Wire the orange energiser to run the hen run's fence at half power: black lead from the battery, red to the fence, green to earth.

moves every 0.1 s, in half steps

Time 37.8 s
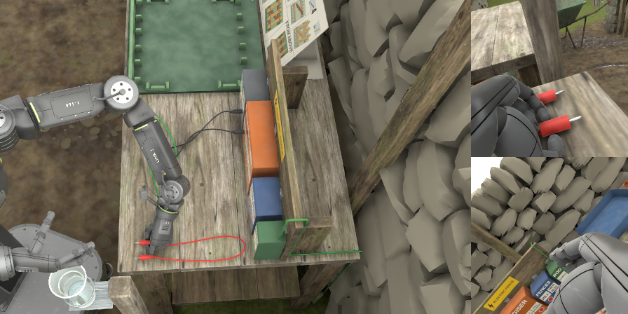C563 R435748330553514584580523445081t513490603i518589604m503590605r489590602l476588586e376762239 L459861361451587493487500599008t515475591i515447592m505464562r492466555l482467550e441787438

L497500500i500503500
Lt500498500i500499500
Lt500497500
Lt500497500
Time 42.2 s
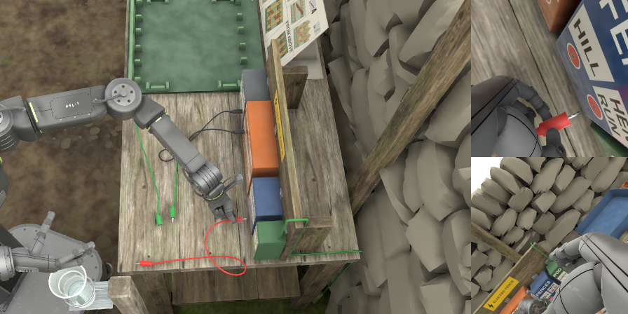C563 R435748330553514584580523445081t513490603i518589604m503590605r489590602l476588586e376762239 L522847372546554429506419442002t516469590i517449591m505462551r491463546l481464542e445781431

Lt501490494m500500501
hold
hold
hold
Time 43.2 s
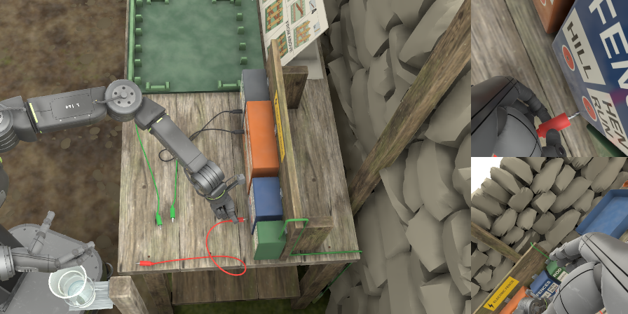C563 R435748330553514584580523445081t513490603i518589604m503590605r489590602l476588586e376762239 L524847372546553429505418443002t515470590i515450591m505462552r491463546l481464542e445781430

L514498500
L508498501
L506498501
L506496501
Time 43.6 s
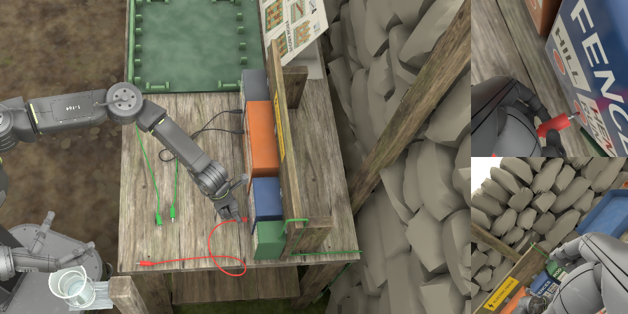C563 R435748330553514584580523445081t513490603i518589604m503590605r489590602l476588586e376762239 L526847372546553429505418443002t515470590i515450591m505462552r491463546l481464542e446782428

L507496503
hold
hold
Lt502487494i503512494r500500501l500501501
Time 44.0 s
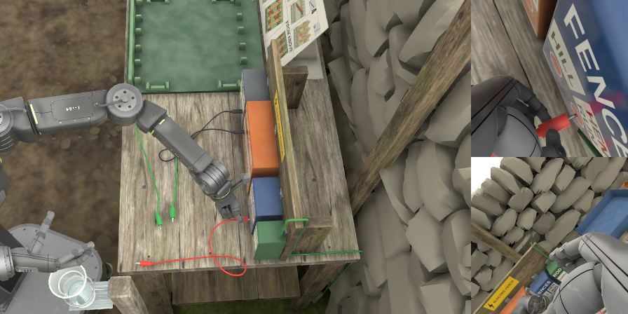C563 R435748330553514584580523445081t513490603i518589604m503590605r489590602l476588586e376762239 L527847373546553429505418443002t515470590i515450591m505462552r491463546l481464542e446782427

Lt502485492i503514492
Lt502482489i501517488
Lt502479487i498521485
Lt504479486i503522485
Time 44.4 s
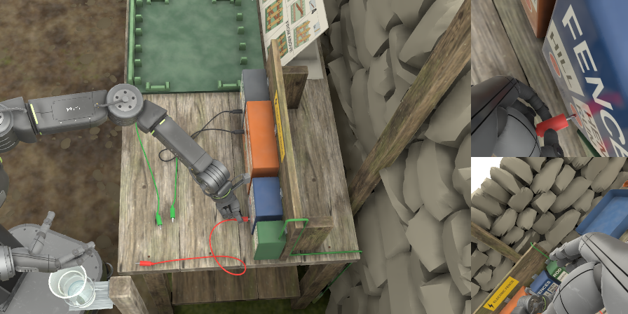C563 R435748330553514584580523445081t513490603i518589604m503590605r489590602l476588586e376762239 L527847373546553429505418443001t513469589i516449591m505462552r491463547l481465543e446782427

L497498500500498500500t504483490i503518489r500500499l501499499
L502498499499494496500t503488493i502514492m500500499
L505498497500488493500t503488494i502513493
L508496497500486490500m500501500
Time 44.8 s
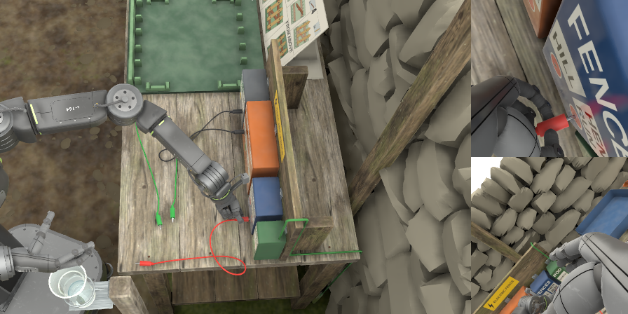C563 R435748330553514584580523445081t513490603i518589604m503590605r489590602l476588586e376762239 L527847373549552430506418443001t514469589i518449592m505462552r492463546l482464542e446782427

L510494498501484487500t503486492i500515491m500500501l500501501
L513492498501486487500t504483490i496518488
L513494498t504481488i497521485r500500501
L513496501t506478485i504524481
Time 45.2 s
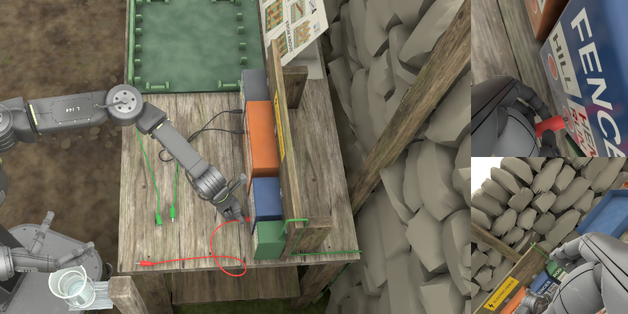C563 R434748330553514584580523445081t513490603i518589604m503590605r489590602l476588586e376762239 L530847373558549435505418443000t511468589i516448592m505462553r492463547l481465543e446781427

L516498501t507477483i505526479
L518498502t508477483
L520498501
L520498501
